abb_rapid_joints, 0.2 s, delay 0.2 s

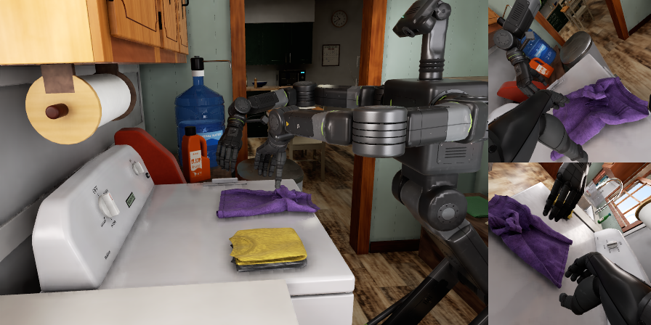R joints 95 43 -101 72 125 -54 -63, 578 -199 998, 14 0 -99, 21 98 3, 32, tips 15 23 124, 21 70 126, 4 70 125, -13 71 122, -28 73 109. L joints 93 32 -94 100 97 -49 -20, 459 4 1012, 11 0 -99, -12 99 -1, 96, tips 15 10 124, 21 -104 125, 3 -104 125, -12 -105 121, -28 -103 103. Torso joints 333. Base. Camera 593 1048 1353, -4 -96 -26, -100 5 -2
T_ROB_R: MoveAbsJ [94.8,42.7,-101.0,72.1,125.1,-54.1,-63.3], vmax, fine, tool0;
T_ROB_R: g_MoveTo 31.9;
T_ROB_R: Set_thumb [14.5,23.2,124.1];
T_ROB_R: Set_index [21.1,70.1,125.6];
T_ROB_R: Set_middle [4.0,70.2,125.3];
T_ROB_R: Set_ring [-12.6,71.0,121.7];
T_ROB_R: Set_little [-27.8,73.2,109.2];
T_ROB_L: MoveAbsJ [93.1,32.3,-93.9,100.0,96.9,-49.0,-19.8], vmax, fine, tool0;
T_ROB_L: g_MoveTo 96.0;
T_ROB_L: Set_thumb [14.8,10.0,123.7];
T_ROB_L: Set_index [21.2,-104.1,124.7];
T_ROB_L: Set_middle [3.5,-104.1,125.4];
T_ROB_L: Set_ring [-12.4,-104.7,121.3];
T_ROB_L: Set_little [-27.9,-103.5,102.7];
Set_torso [332.5];
Set_base [0.0,0.0,0.0];

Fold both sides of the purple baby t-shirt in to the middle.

T_ROB_R: MoveAbsJ [93.4,40.7,-100.7,70.3,124.9,-53.5,-63.6], vmax, fine, tool0;
T_ROB_R: g_MoveTo 32.4;
T_ROB_R: Set_thumb [14.7,22.9,124.2];
T_ROB_R: Set_index [21.1,70.2,124.9];
T_ROB_R: Set_middle [4.0,70.9,125.6];
T_ROB_R: Set_ring [-12.6,70.9,121.8];
T_ROB_R: Set_little [-27.8,73.0,109.2];
T_ROB_L: MoveAbsJ [93.5,30.0,-95.5,108.7,89.2,-47.2,-8.3], vmax, fine, tool0;
T_ROB_L: Set_thumb [14.9,10.1,123.8];
T_ROB_L: Set_index [21.1,-104.4,124.7];
T_ROB_L: Set_middle [3.5,-104.3,125.4];
T_ROB_L: Set_ring [-12.3,-105.1,121.2];
T_ROB_L: Set_little [-27.9,-103.6,102.7];
